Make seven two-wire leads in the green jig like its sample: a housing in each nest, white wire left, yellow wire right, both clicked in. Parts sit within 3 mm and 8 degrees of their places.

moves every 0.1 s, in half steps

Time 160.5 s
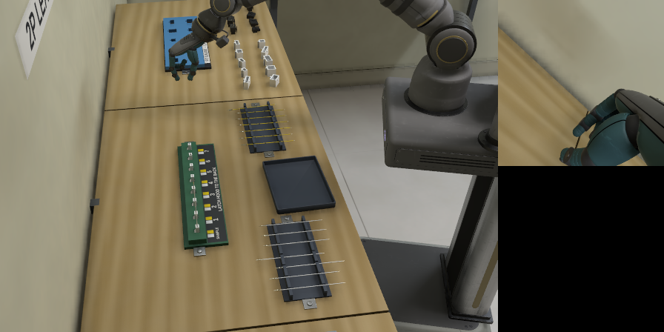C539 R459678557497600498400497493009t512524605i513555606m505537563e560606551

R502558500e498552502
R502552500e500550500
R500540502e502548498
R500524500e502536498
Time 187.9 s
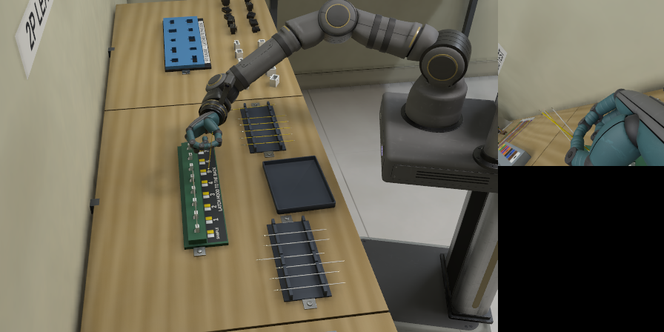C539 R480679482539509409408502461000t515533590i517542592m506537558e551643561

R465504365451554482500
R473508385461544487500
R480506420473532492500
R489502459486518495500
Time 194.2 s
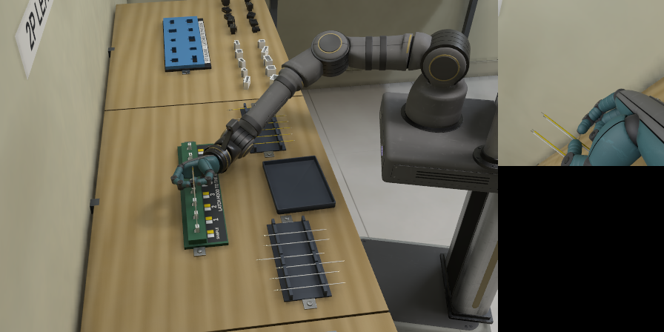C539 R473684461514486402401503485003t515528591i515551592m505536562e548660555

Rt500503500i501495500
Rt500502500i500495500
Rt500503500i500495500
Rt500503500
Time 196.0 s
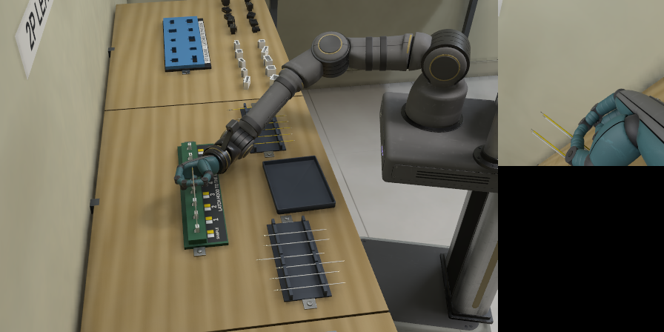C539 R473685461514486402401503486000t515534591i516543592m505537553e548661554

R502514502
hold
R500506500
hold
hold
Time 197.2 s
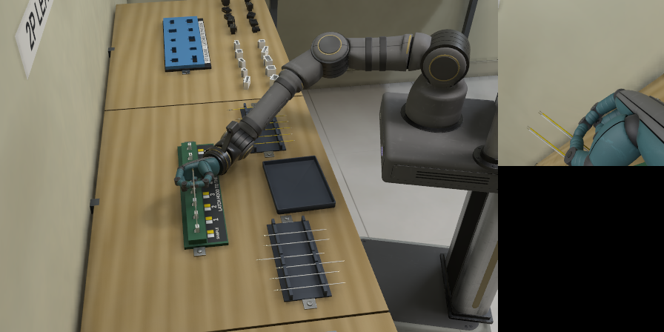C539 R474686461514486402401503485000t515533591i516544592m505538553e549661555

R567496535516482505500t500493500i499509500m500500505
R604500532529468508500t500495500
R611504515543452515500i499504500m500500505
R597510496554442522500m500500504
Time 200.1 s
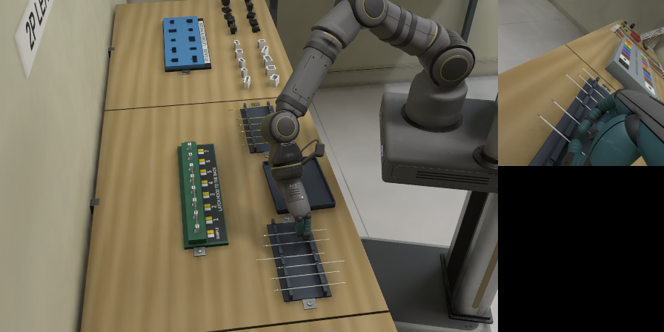C539 R528706452511599502515500401003t515528591i515551592m505536562e558622530

R500512504t500503500i501495500
Rt500503500i501495500
Ri500495499
Rt500504499i500496499
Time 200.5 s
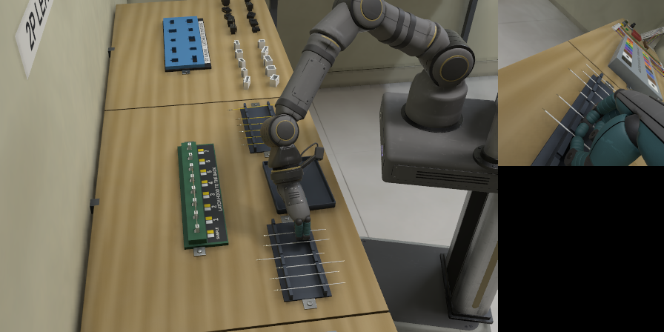C539 R528709452511599502515500401000t515532591i516545592m505536562e557622530

Rt500504499
Rt500501499
Rt501502498i501496498m500500498
Rm500500497
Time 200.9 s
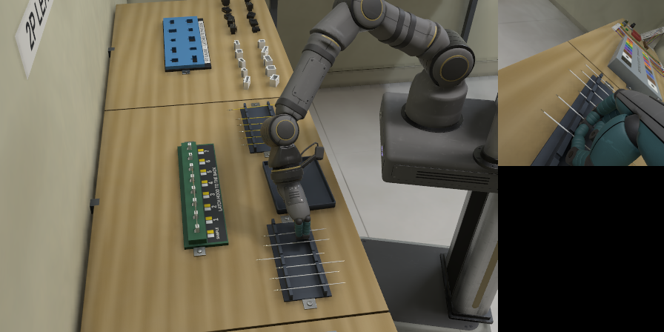C539 R528709452511599501515500401000t514534590i516544592m505536562e557622530

Rt501503499i501496498
R500498502m500500497
R500488502
R500474502500502498500
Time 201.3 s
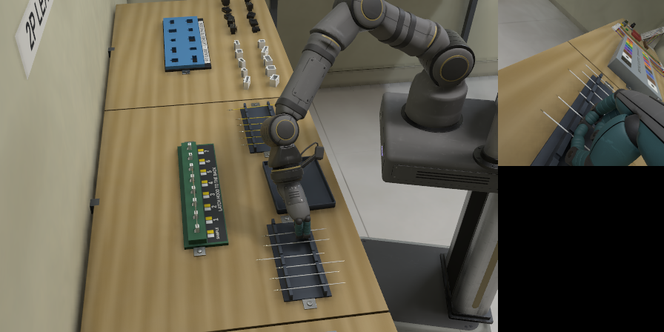C539 R528708452511599502515500401000t515534590i517543592m505536558e557622530

R494454506500506494500t500504498i500496498
R485440509501514486500t500505497i500495497m500500501
R468438520502528472500
R454448528502542456500t501506497i501494496m500501500
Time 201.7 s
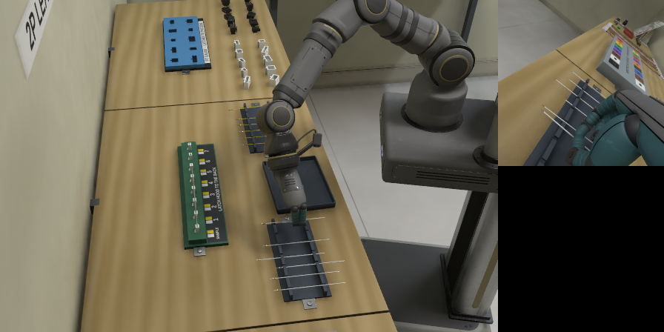C539 R527701453516599501510500401000t514534590i516543592m505536558e559619531

R441458535498554446500t501507496
R435466541495560439500i501493495
R432470543487562437500t502508496i502492495m500500499
R432472545481564436500t501508495
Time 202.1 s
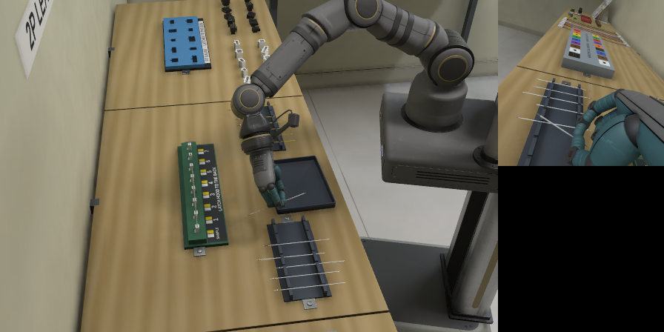C539 R518693458545589491479500402000t515534590i518542591m505537557e556624535

R434474547475564440500t501505497i500495497
R436474547470564443500t502504498i501496497
R438474549466564445500m500500501
R440474547462564449500e497518566
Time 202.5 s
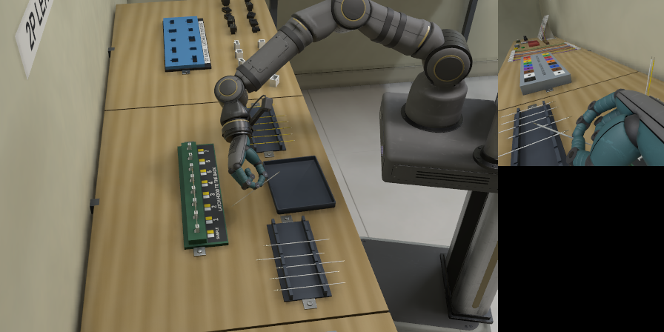C539 R506687466564561453440501420000t514534590i517542592m505537557e553629545

R442474548456564452500e500518572
R444476546451564458500
R442476544447564462500
R439478539444564467500
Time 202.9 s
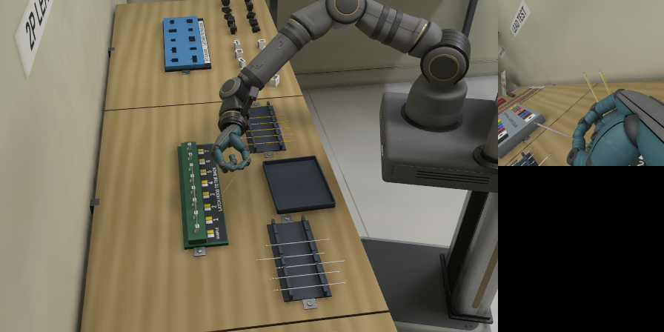C539 R496682472551527418415502448000t513534590i517542592m505537558e553633558

R428482526444562473500
R417488511447558480500
R414496493459544485500
R419502480473530492500
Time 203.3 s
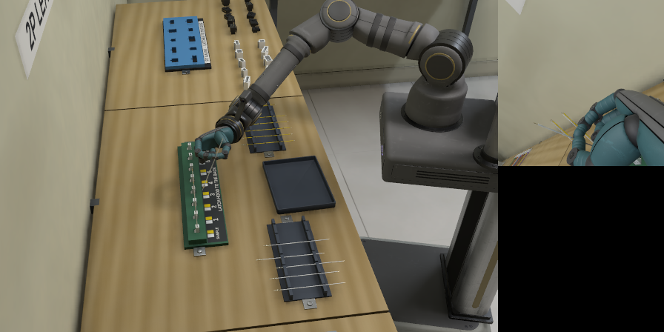C539 R481678475522494403402502478000t513534590i517542592m505537558e552646566

R440504475484516497500
R462504479
R481502488
hold
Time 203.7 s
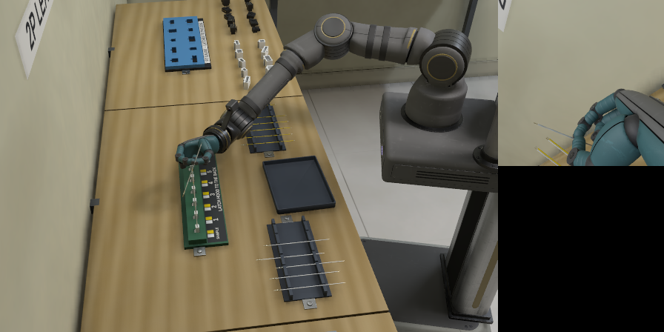C539 R473679471515487402401503485000t513534590i517542592m505537558e550652560

R498498498t504504498i500496498m500500501
hold
hold
hold
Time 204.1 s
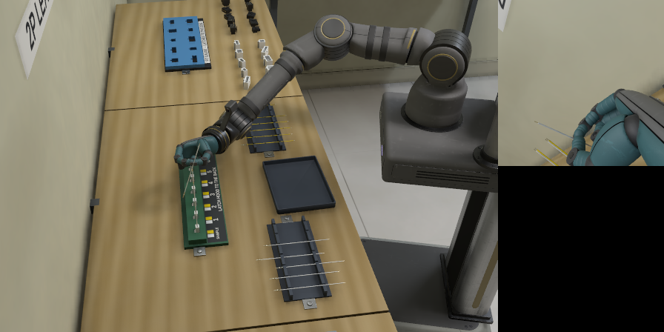C539 R472679471515487402401503485000t513534590i516542592m505537558e550652560

R500490502
R500480502
R500470502
R502468502
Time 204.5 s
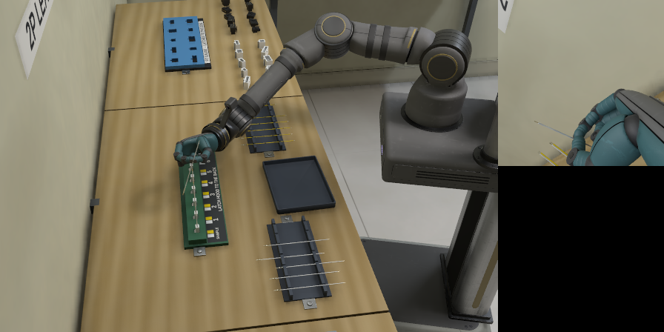C539 R472676471515487402401503485000t513534590i516542592m505537558e550651560

R506474504
R513482511
R528486522
R543488534
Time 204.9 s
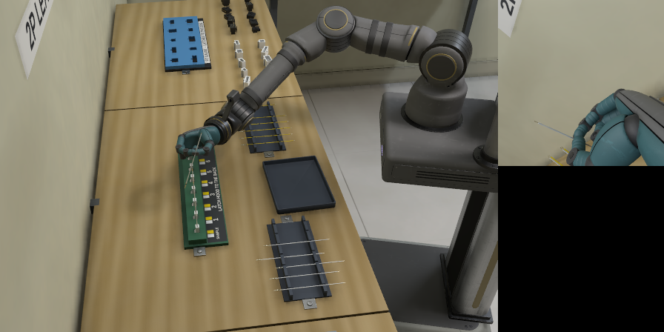C539 R474673472514487402401503485000t513534590i516542592m505537558e551648563

R555490535506494500500
R560496529516486503500
R561510511531472509500
R561522493547458514500
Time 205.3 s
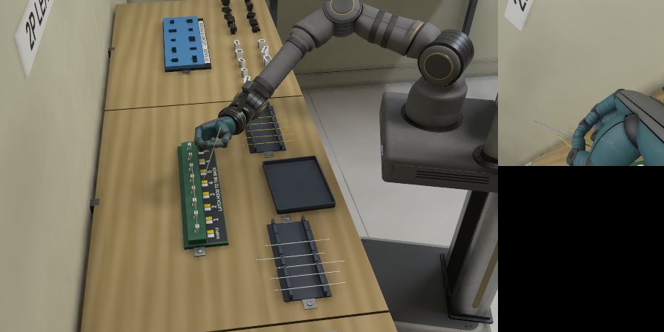C539 R484673477521495402402502479000t513534590i516542592m505537558e555641570

R560530477557448519500
R563534469562444525500
R565536467562442531500
R567536465561442537500
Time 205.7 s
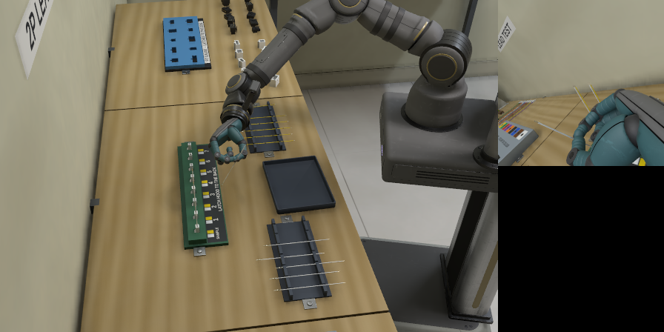C539 R494679473545527415411503454000t513534591i516542592m505537558e555629559

R567536465557440541500
R569538463554440546500
R571540464548440550500
R573540464544440556500
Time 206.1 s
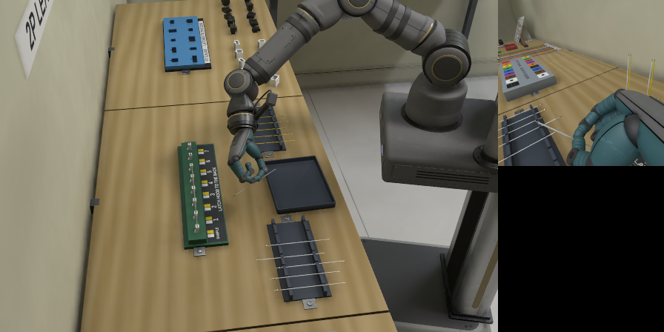C539 R507687468558563449432504427000t513534591i516542592m505537558e556622546

R575540464540440557500
R577538464535440561500
R575538466529444561500
R568536471522448556500
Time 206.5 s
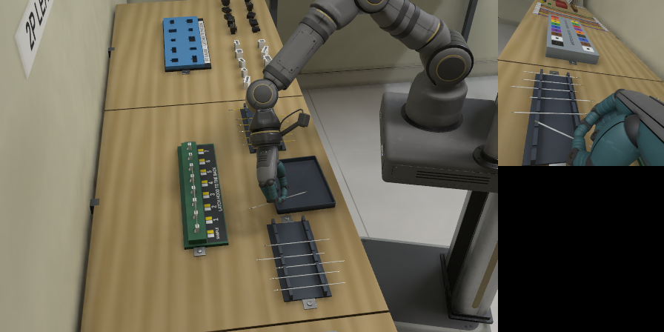C539 R519695463543589485460504408000t513534591i516542592m505537558e561615537

R552532478515460543500
R535528487508472529500
R519528493503486516500
R508528499
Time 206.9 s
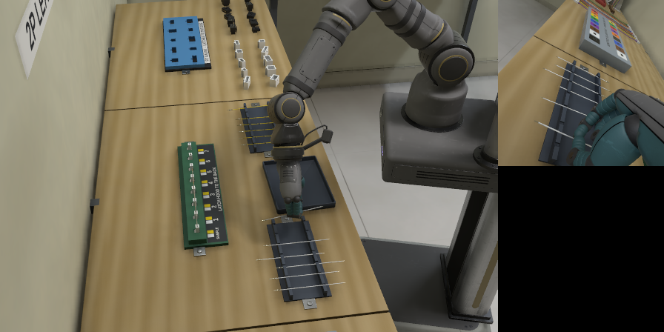C539 R527702459520598501482505402000t513534591i516542592m505537558e563613534

R502530502
R500528502t502503498i500497498
R500524502t501501499i500499499
R500516502t500499500i500501500
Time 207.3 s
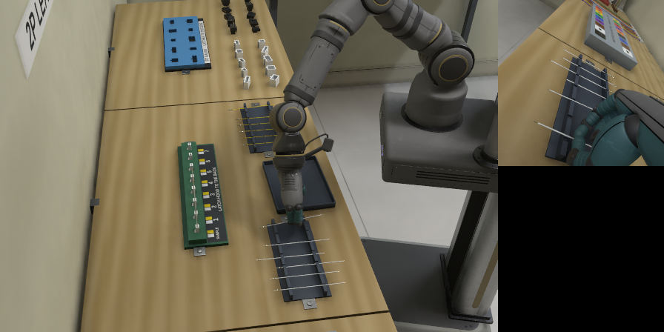C539 R527707459519598501482505402000t513534590i516542592m505537558e562615534

Rt500499500
Rt500498500i500502501
Rt500497500i500503501
Rt501493500i499508500m500500501
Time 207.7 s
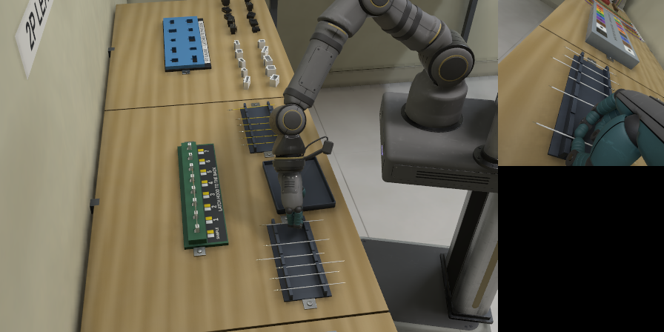C539 R527708459519598501482505402000t513532591i516544592m505537559e561616534

R500488502i499508500m500500503
R500480502i499506499
R500472502t501498500m500500502
R500472502t501500500m500500501
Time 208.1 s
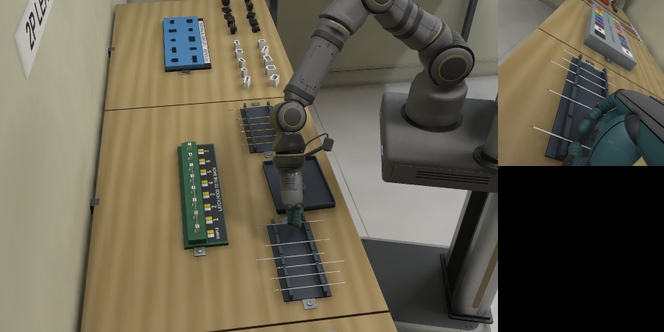C539 R527706459519598501482505402006t514526590i515552592m505537561e562614534

R500478500m500500501
hold
hold
R500498502
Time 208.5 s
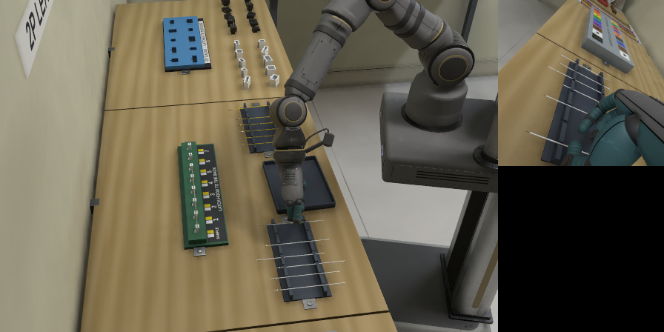C539 R527703459519598501482505402006t515526590i515553591m505537562e563613534

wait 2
R503496488500492502500
R505492468498482504500
R509488439495464508500
R511484419493454511500
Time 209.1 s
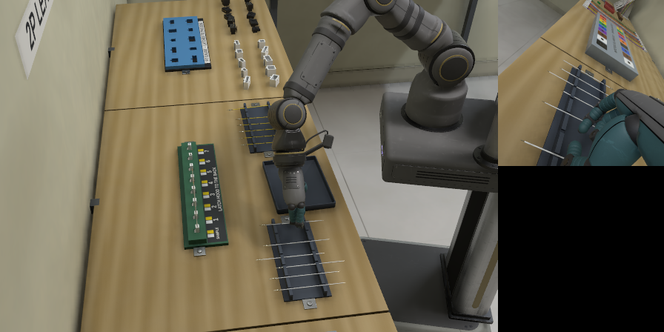C539 R528702454517599502491504400006t515526590i515553591m505537562e562615531

R510484423493454509500
R507486440493466507500
R505492466496480504500
hold
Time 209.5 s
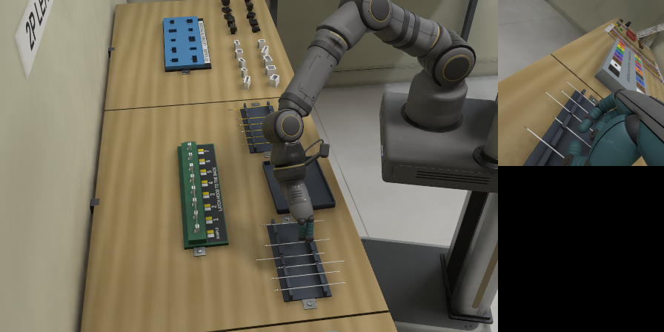C539 R529700443512599502513500401006t515526590i515553591m505537562e559621525

hold
hold
hold
R500508506
R499520512
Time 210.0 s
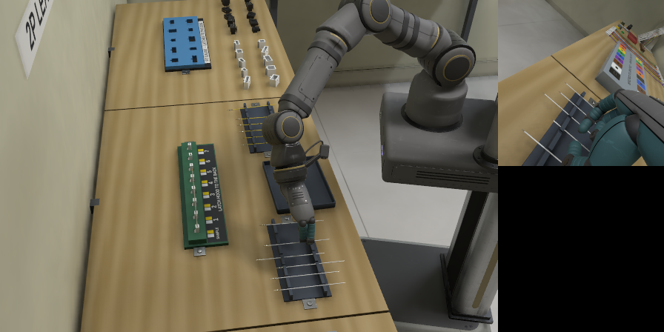C539 R529700442511599502514500401006t515526590i515553591m505537562e559621524

R499536518
R500546520500498500500t500502500i500497500
R501540516t500504500i501495500
R501526508t500504500
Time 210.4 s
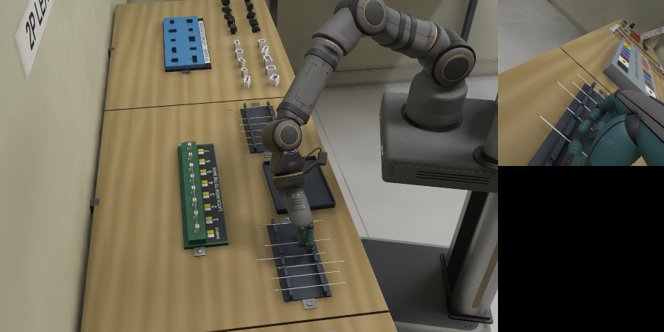C539 R529706445512599502515500401004t515527590i515551592m505537562e557624526

R500512504t500503500i501495500
Rt500503500i500495500
Rt500503500i500495500
Rt499503500
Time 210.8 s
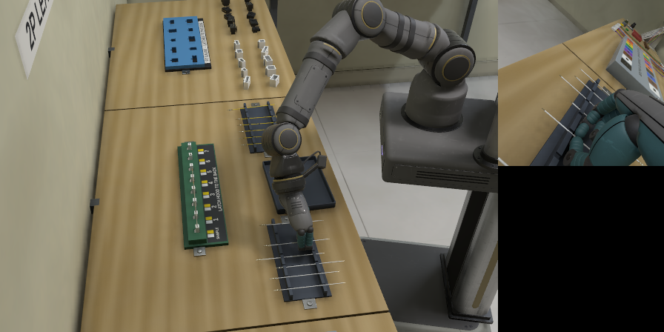C539 R529709445511599502515500401000t515531591i516545592m505537562e557625526

Rt499504500
Rt500500499
Rt501502498i501497498m500500499
Rt501502498i501496498m500500497
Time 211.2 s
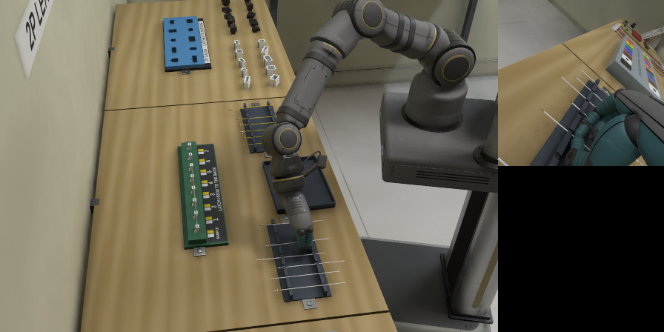C539 R529709445511599502515500401000t515533590i516543592m505537562e557625526

Rt501503499i501496498
R500498502m500500497
R500488502
R500474502500502500500
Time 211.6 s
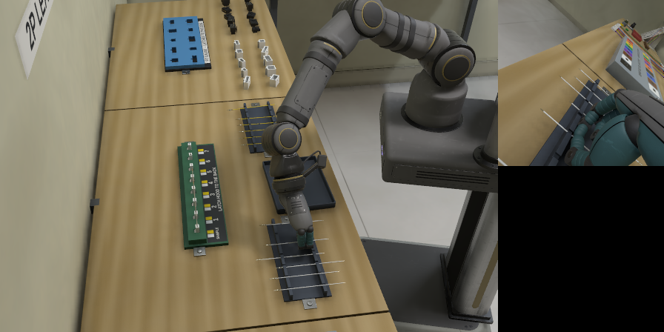C539 R529708445512599502515500401000t515533590i517542591m506537558e557625526

R494452506500506496500t500504498i500496498
R485438513501514488500
R468438524502528472500t501505498i501495497
R451448534502542456500
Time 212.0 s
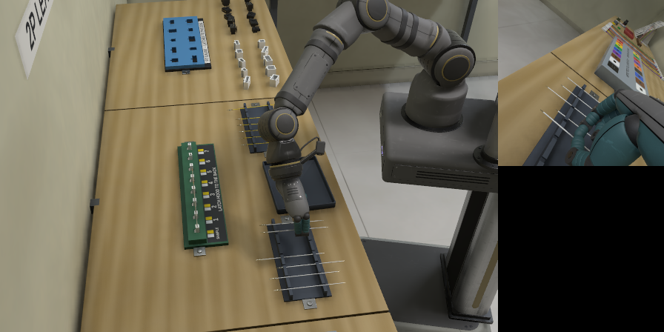C539 R527699447518598501508500400000t515533590i517542592m506537558e559621527

R438460543498554444500t501507497i501494496
R434466551493560439500
R431470555487562437500t500504498i499496497
R433472555483564438500
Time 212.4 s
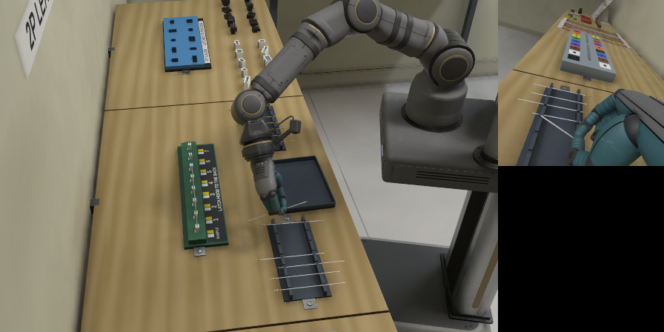C539 R519694453545589491479500402000t514534591i516542592m506537558e555625533

R433472555477564440500
R435472557471564441500
R437474557464564445500
R437474559460564449500
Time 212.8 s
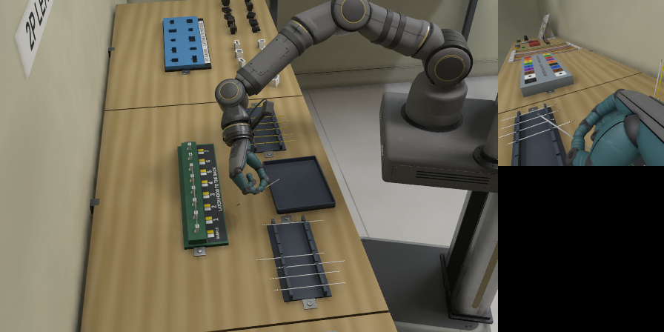C539 R507687462564561453440501420000t514534590i516542592m506537558e552630544

R439476557456564452500
R441476558451564458500e505524583
R440478553449564462500e507534585
R436478547446564468500e508548581
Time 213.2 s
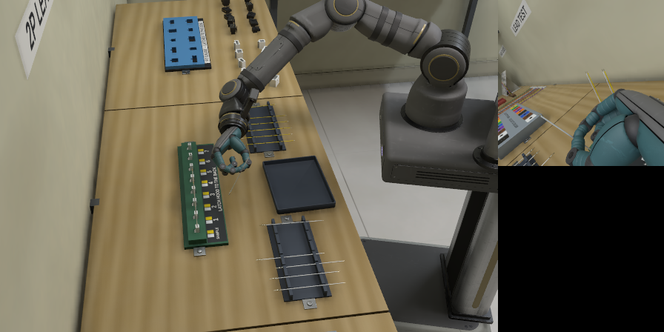C539 R497683470554532422418501443000t514534590i516542592m506537558e553634558

R425482534444562473500
R416486519447558480500
R414494501457544485500
R421500486471530492500
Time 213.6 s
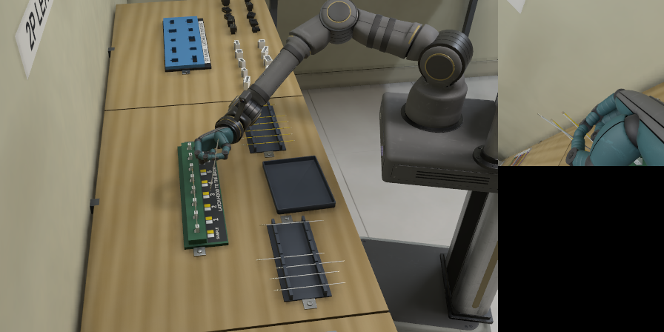C539 R483678474525497403403502475000t514534590i516542592m506537558e553647567

R439506479484516497500
R462506479494508500500
R481502486
Rt503504498m500500501
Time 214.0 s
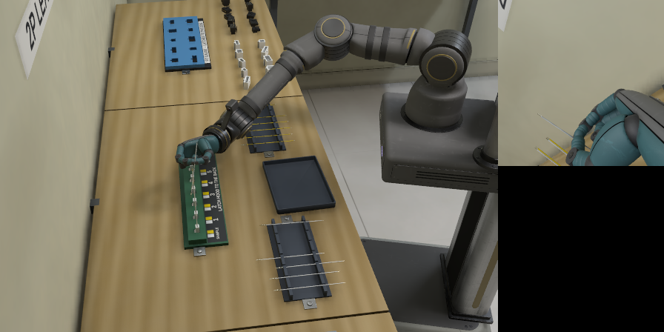C539 R473679471515487402401503485000t514534590i516542592m506537558e550653561

hold
hold
hold
R500490500
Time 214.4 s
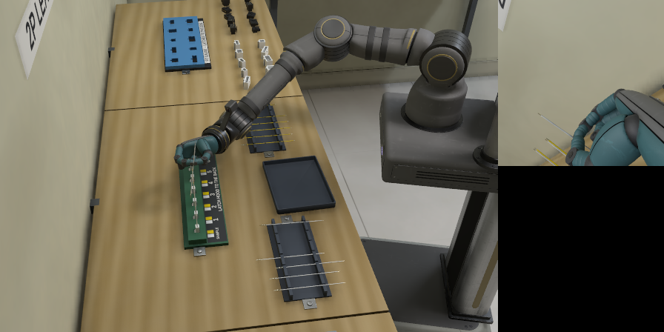C539 R472679471514487402401503485000t514534590i516542592m506537559e550653561

R500480502
R500470502
R502468502
R507472507
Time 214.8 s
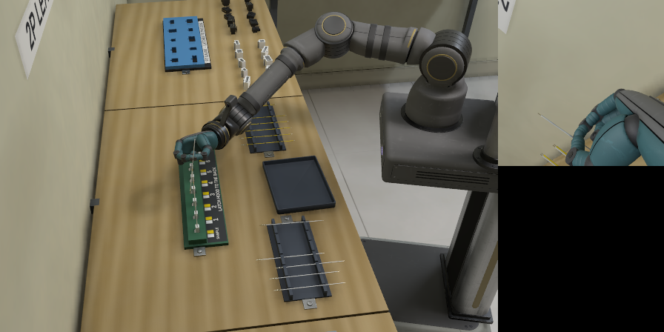C539 R472675471515487402401503485000t514534590i516542592m506537559e550651561

R517482513
R532486527
R545488534500498500500
R556490531508492501500
